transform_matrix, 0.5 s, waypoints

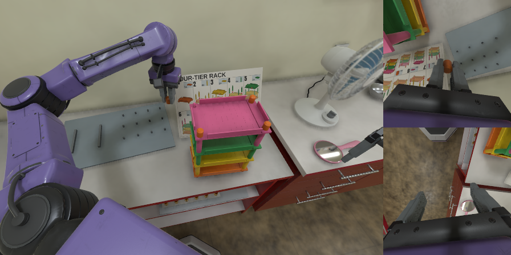R 400 -234 372, 0 0 -100, 56 83 0, 94. L 501 321 277, 0 0 -100, -20 98 0, 19. Base. Head 27 51. Camera 118 34 691, 56 28 -78, 45 -89 0
right matrix: -0.826 0.563 -0.002 0.400 0.563 0.826 0.001 -0.234 0.002 0.000 -1.000 0.372; gripper: 0.094
left matrix: -0.980 -0.201 0.002 0.501 -0.201 0.980 0.004 0.321 -0.002 0.003 -1.000 0.277; gripper: 0.019
base: 0.000 0.000 0.000
head: 0.465 0.891

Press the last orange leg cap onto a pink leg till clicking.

right matrix: -0.826 0.563 -0.002 0.400 0.563 0.826 0.002 -0.234 0.002 0.001 -1.000 0.372
left matrix: -0.980 -0.200 -0.001 0.491 -0.200 0.980 0.001 0.219 0.000 0.002 -1.000 0.345; gripper: 0.000
